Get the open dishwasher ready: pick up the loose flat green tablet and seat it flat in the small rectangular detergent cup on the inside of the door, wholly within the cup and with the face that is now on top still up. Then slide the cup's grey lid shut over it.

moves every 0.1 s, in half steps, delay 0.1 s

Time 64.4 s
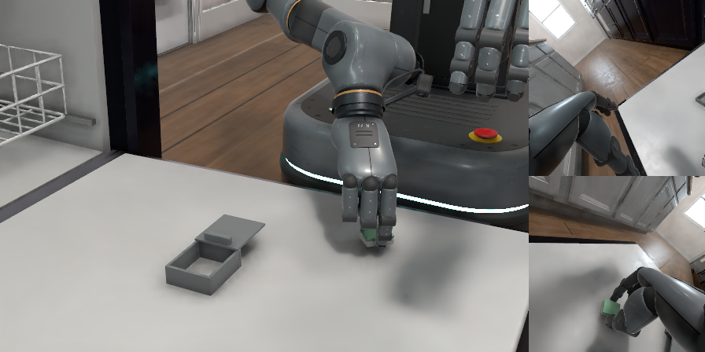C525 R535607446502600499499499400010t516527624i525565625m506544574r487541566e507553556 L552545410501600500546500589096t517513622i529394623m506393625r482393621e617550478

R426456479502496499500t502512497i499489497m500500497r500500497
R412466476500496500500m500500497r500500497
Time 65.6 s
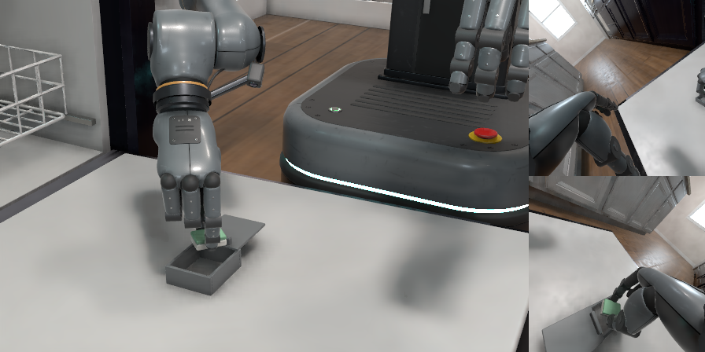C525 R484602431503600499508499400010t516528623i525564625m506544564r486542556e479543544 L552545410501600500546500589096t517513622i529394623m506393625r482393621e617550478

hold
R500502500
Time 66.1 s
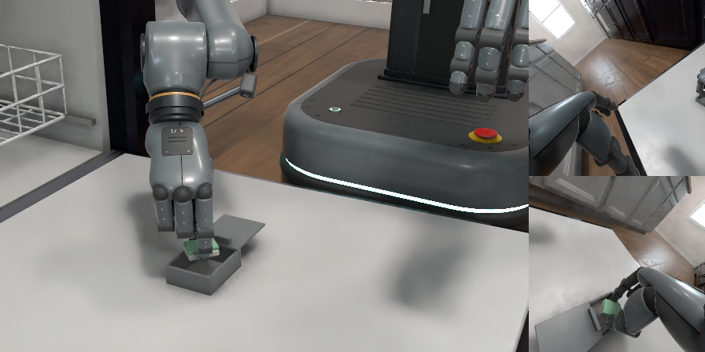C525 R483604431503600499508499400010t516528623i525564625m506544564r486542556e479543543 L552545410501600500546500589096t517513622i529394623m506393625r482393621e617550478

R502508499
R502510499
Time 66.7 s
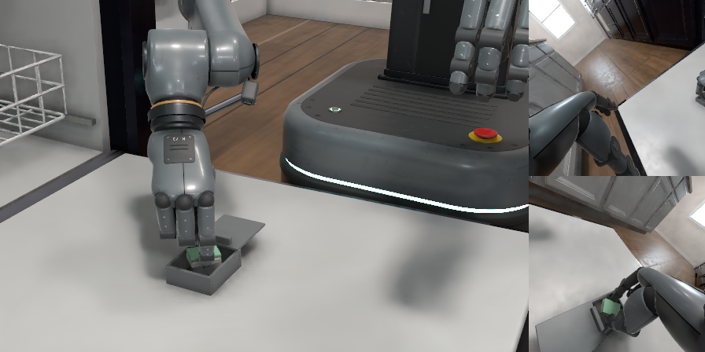C525 R483607431503600499508499400010t517527624i525564625m506545564r486542556e480544543 L552545410501600500546500589096t517513622i529394623m506393625r482393621e617550478

R500510500
R500510500
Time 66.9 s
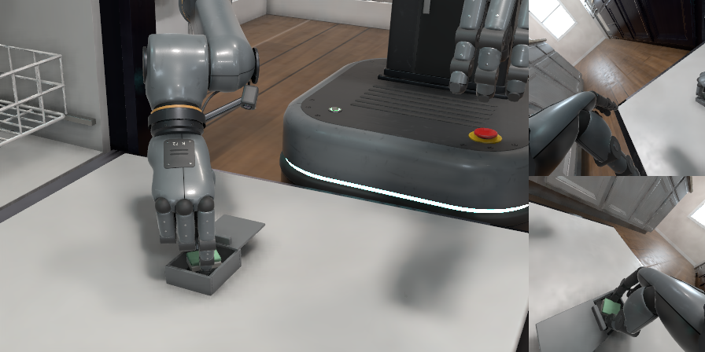C525 R483608431503600499508499400010t517527624i525564625m506545564r486542556e480544542 L552545410501600500546500589096t517513622i529394623m506393625r482393621e617550478

R500512500
R500508500
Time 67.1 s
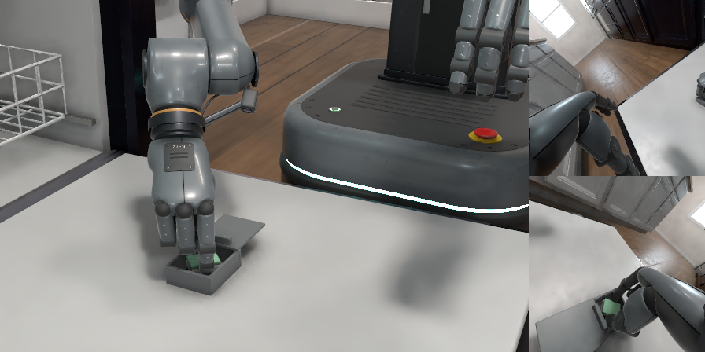C525 R483609431503600499508499400010t517527624i525564625m506545564r486542556e480544542 L552545410501600500546500589096t517513622i529394623m506393625r482393621e617550478

hold
R502500499
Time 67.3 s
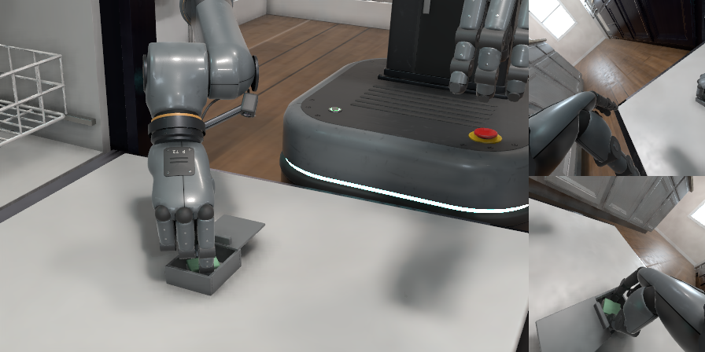C525 R483610431503600499508499400010t517527624i525564625m506545564r486542556e481544542 L552545410501600500546500589096t517513622i529394623m506393625r482393621e617550478

hold
R500500500
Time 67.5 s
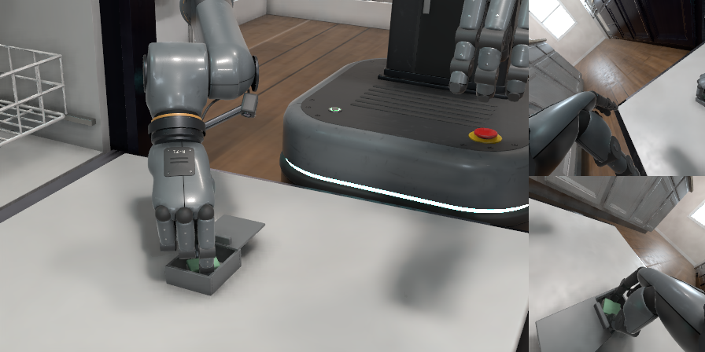C525 R483610431503600499508499400010t517527624i525564625m506545564r486542556e481544542 L552545410501600500546500589096t517513622i529394623m506393625r482393621e617550478

Rt501506499i500494499
Rt500499500i500499500
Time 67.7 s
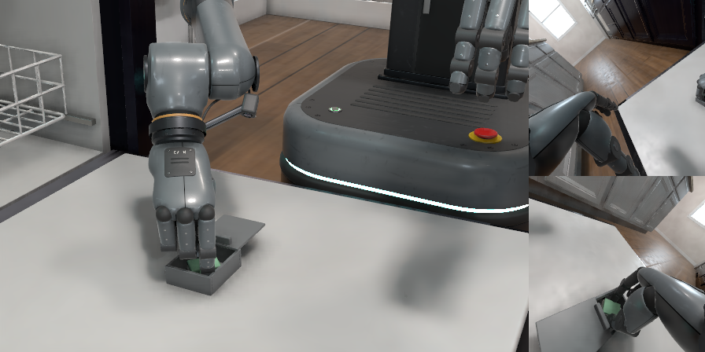C525 R483610431503600499508499400010t517527624i525564625m506545564r486542556e481544542 L552545410501600500546500589096t517513622i529394623m506393625r482393621e617550478

Ri500501500
Rt500498500i500501500
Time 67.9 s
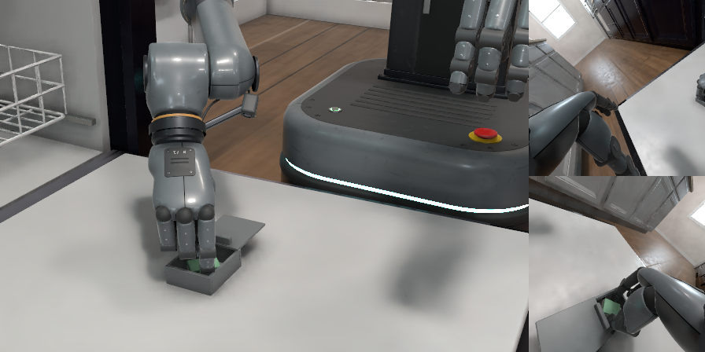C525 R483610431503600499508499400011t517527624i525565625m506545564r486542556e481544542 L552545410501600500546500589096t517513622i529394623m506393625r482393621e617550478

Rt500498500i500502500
Rt500497500i500503500
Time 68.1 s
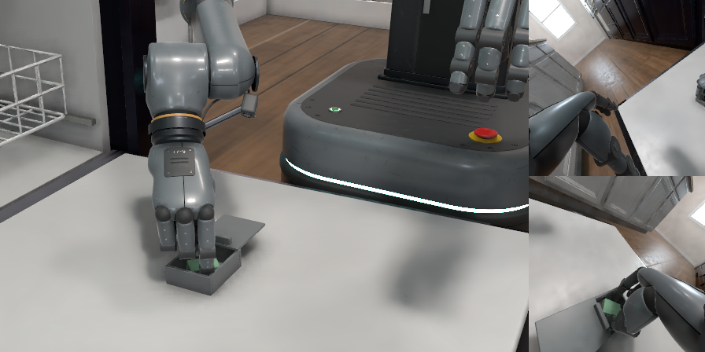C525 R483610431503600499508499400012t517526624i525566625m506545564r486542556e481544542 L552545410501600500546500589096t517513622i529394623m506393625r482393621e617550478

Rt500494500i500506500m500499504r500499504
Ri500506500m500500506r500498506
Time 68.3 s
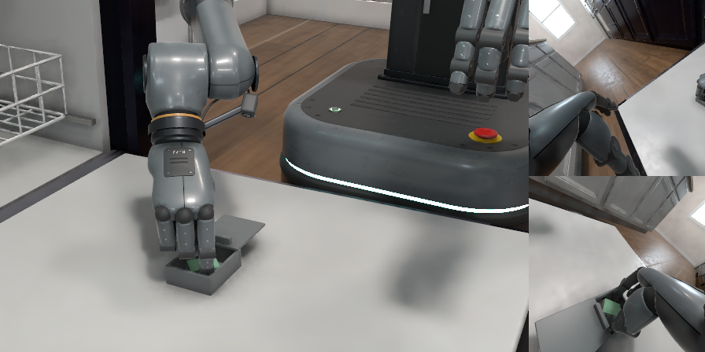C525 R483610431503600499508499400013t517526624i525566625m506545564r486542556e481544542 L552545410501600500546500589096t517513622i529394623m506393625r482393621e617550478

Rt500493500i501507500m500500506r500498507
Rt500492500i501507500m500500506r500499506
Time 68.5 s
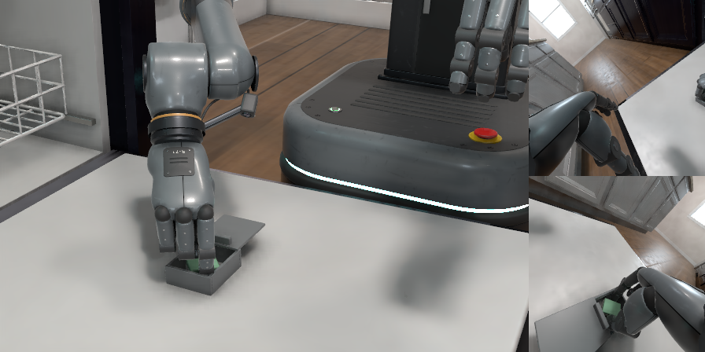C525 R483610431503600499508499400013t517526623i525567625m506544567r487541560e481544542 L552545410501600500546500589096t517513622i529394623m506393625r482393621e617550478

Rt500491500i501508500m500499505r500500504
Rt500490500m500499504
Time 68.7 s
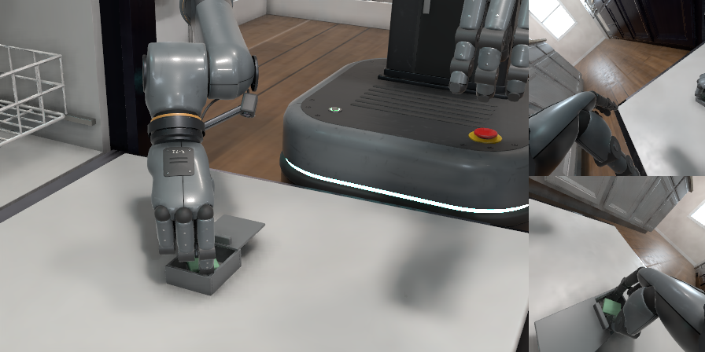C525 R483610431503600499508499400013t517526623i525567624m506544571r487540564e481544542 L552545410501600500546500589096t517513622i529394623m506393625r482393621e617550478

R501494502i501509501r500500501
R501480502t500489501i501510501m500500501r500500501
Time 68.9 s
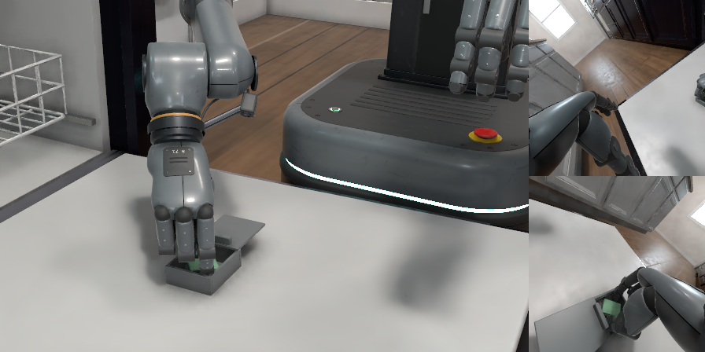C525 R483610431503600499508499400013t517526623i525567624m506544574r487540566e480544542 L552545410501600500546500589096t517513622i529394623m506393625r482393621e617550478

R500468504t500490501
R498458505t499495501i500502500
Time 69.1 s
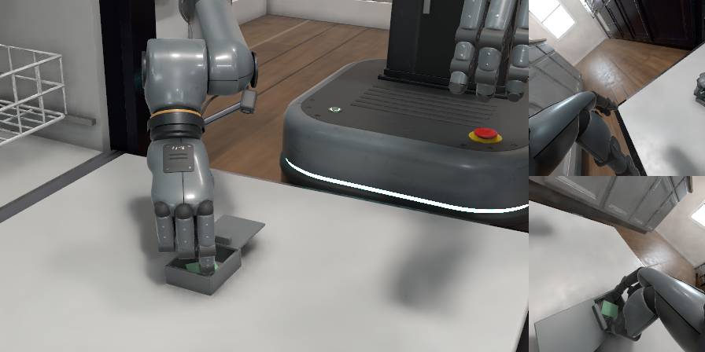C525 R483608431503600499509499400019t517522623i526573625m506543575r487540566e480544542 L552545410501600500546500589096t517513622i529394623m506393625r482393621e617550478

R508464514t500504500i500497500
R524476527t500511499i499491499m500500498r500500498
